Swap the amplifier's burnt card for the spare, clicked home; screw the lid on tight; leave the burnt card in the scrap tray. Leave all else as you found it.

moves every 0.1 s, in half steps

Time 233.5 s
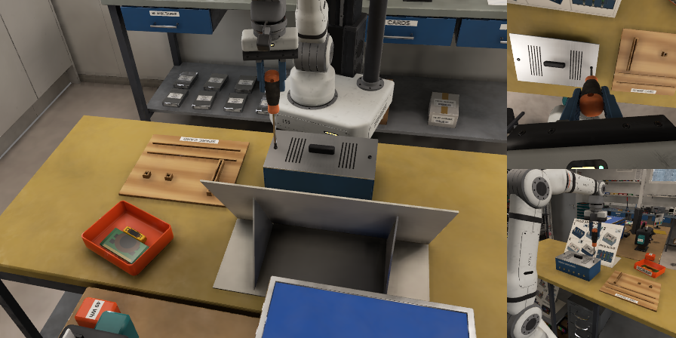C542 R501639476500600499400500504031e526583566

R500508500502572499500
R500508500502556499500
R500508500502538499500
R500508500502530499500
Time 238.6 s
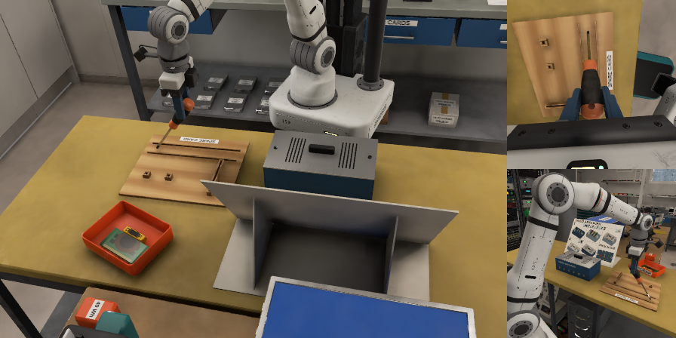C542 R445669501498600500522500598032e510585565

R570580483
R558580485
R542580489
R530574493
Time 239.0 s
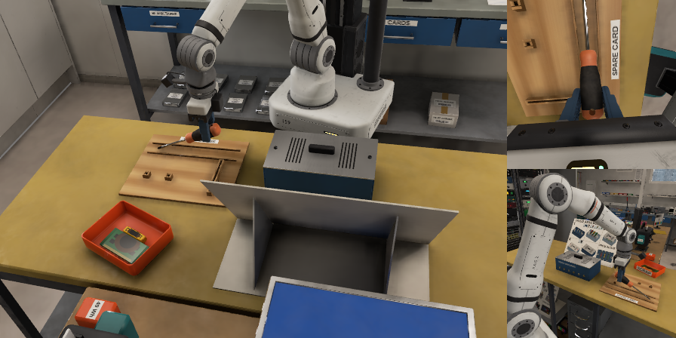C542 R459687498499600500522500598032e511586563

R520560496
R512546498
R508530498
R504520498498500496510
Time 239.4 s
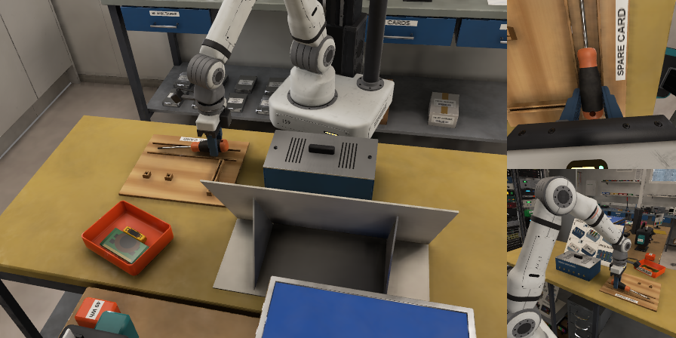C542 R462697498498600500523500597031e510587559

R502510499498498496508
hold
hold
hold
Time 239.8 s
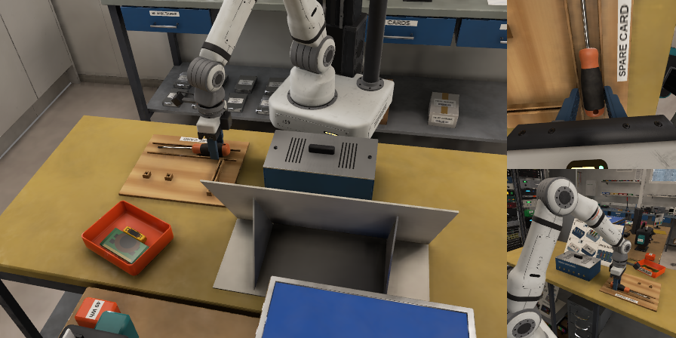C542 R462699497499600500522500598039e509587559

hold
hold
R500500500
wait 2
R500482500
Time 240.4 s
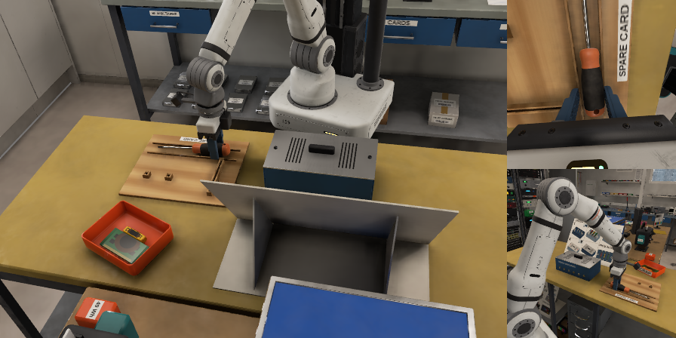C542 R462699497500600500522500598039e509587559

R500462500
R500434500
R500416500
R500408500
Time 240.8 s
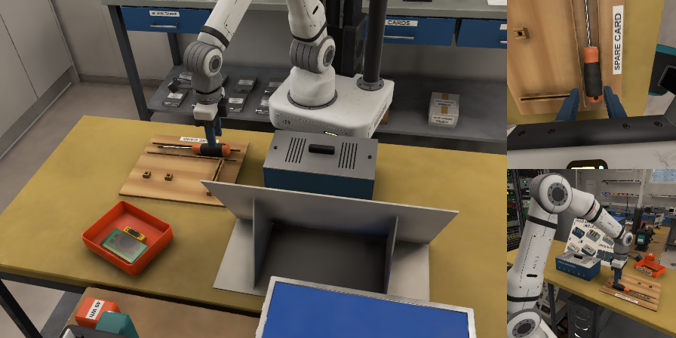C542 R462687497500600499522501598039e513585563

R501414502
R501434502
R500456500
R499478498
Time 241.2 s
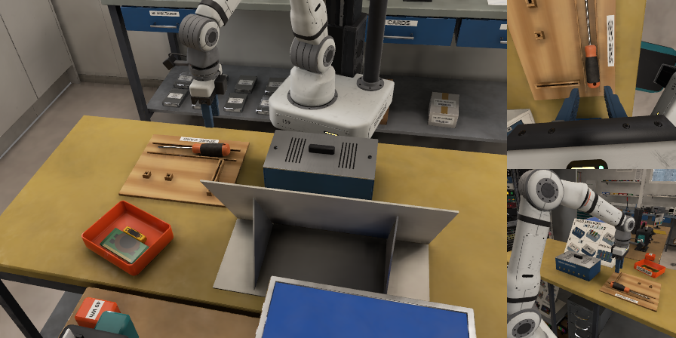C542 R462672497500600499522501598039e516583568

R500494500
hold
hold
hold
